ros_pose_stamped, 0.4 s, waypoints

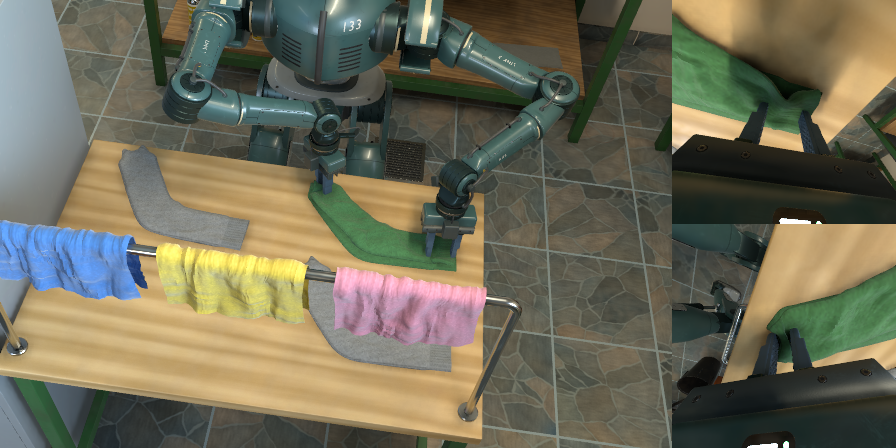R 279 42 815, 7 6 -100, 77 63 9, 18. L 424 323 818, 17 2 -99, -12 99 -1, 44. Base. Camera 1471 118 2210, -61 -2 -79, -12 99 7
right_pose: {position: {x: 0.2794, y: 0.0422, z: 0.8147}, orientation: {x: 0.429, y: 0.902, z: 0.042, w: 0.020}}
right_gripper: {position: 0.0185}
left_pose: {position: {x: 0.4243, y: 0.3231, z: 0.8183}, orientation: {x: -0.061, y: 0.995, z: 0.002, w: 0.084}}
left_gripper: {position: 0.0439}
base: {forward: 0.0000, left: 0.0000, turn_left: 0.000}

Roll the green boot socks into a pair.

right_pose: {position: {x: 0.2814, y: 0.0430, z: 0.8118}, orientation: {x: 0.430, y: 0.902, z: 0.037, w: 0.018}}
right_gripper: {position: 0.0112}
left_pose: {position: {x: 0.4246, y: 0.3232, z: 0.8175}, orientation: {x: -0.061, y: 0.995, z: 0.002, w: 0.084}}
left_gripper: {position: 0.0440}
base: {forward: 0.0000, left: -0.0001, turn_left: 0.000}
